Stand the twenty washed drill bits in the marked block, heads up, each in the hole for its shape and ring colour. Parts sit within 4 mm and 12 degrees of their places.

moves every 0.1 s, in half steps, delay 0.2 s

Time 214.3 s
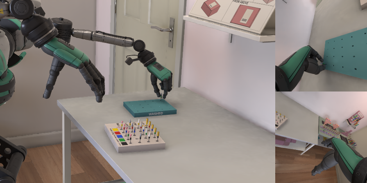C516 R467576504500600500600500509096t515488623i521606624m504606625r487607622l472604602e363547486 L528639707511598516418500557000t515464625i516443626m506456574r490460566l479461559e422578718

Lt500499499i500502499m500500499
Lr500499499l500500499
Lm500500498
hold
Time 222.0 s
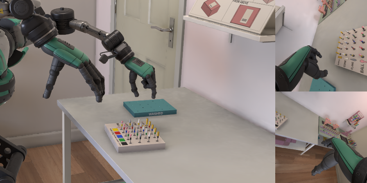C516 R467576504500600500600500509096t515488623i521606624m504606625r487607622l472604602e362547486 L510620645518597515412509547033t515487624i515420626m506456574r490459566l478461559e426567714

hold
hold
hold
hold
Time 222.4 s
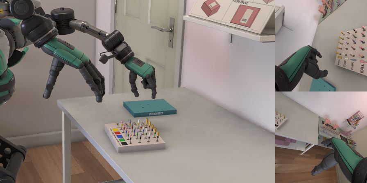C516 R467576504500600500600500509096t515488623i521606624m504606625r487607622l472604602e362547486 L510620645518597515412509547033t515487624i515420626m506456574r490459566l478461559e426567714

hold
hold
hold
hold
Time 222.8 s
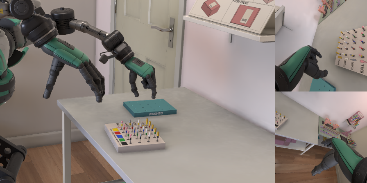C516 R467576504500600500600500509096t515488623i521606624m504606625r487607622l472604602e362547486 L510620645518597515412509547033t515487624i515420626m506456574r490459566l478461559e426567714

done
